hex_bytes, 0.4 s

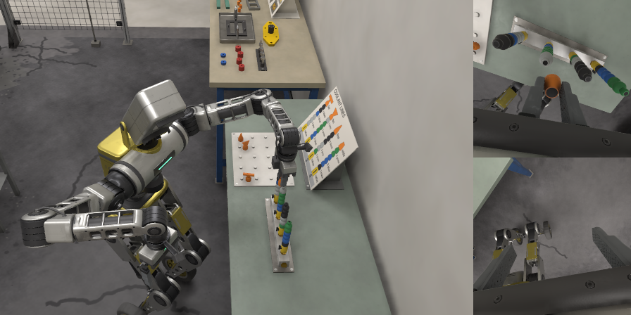R -177 1099 677, 0 100 0, -50 0 -86, 110. L 204 1142 1064, 0 100 1, 19 1 -98, 23. Base. Camera 2193, 2 70 72, 100 -3 0

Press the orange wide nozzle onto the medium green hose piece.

8008008008008008000007C5C907A4800800800FFF800800800
